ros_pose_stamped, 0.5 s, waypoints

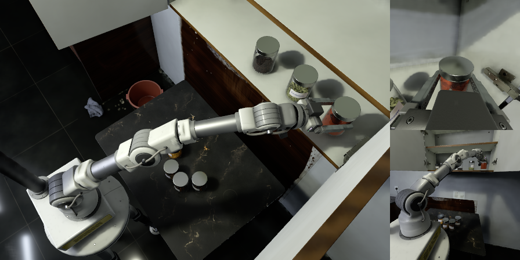R 778 -397 717, 86 -41 -31, -43 -90 0, 71. Camera 199 -512 1494, 26 37 -89, 80 -60 -2
pose: {position: {x: 0.7778, y: -0.3974, z: 0.7172}, orientation: {x: 0.788, y: -0.179, z: 0.575, w: 0.129}}
gripper: {position: 0.0714}

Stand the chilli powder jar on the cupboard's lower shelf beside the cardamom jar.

pose: {position: {x: 0.7760, y: -0.3967, z: 0.7078}, orientation: {x: 0.787, y: -0.179, z: 0.576, w: 0.129}}
gripper: {position: 0.0613}
